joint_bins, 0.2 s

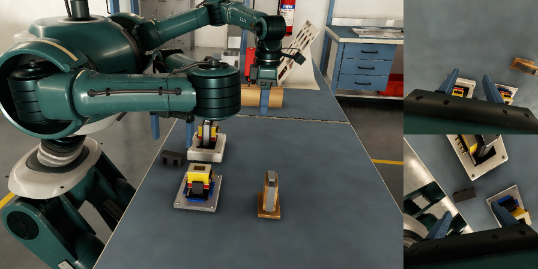R joints 94 2 -93 123 -88 86 -132, 221 46 92, -1 0 -100, 96 -29 -1, 91. L joints 110 36 -103 100 -74 86 61, 458 142 164, 0 0 -100, 0 -100 0, 55. Torso joints 326. Base. Camera 419 -772 505, -13 89 -43, 99 15 1

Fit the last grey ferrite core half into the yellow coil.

126 113 120 120 121 123 121 210 128 128 128 127 128 128 127 128 128 128 128 128
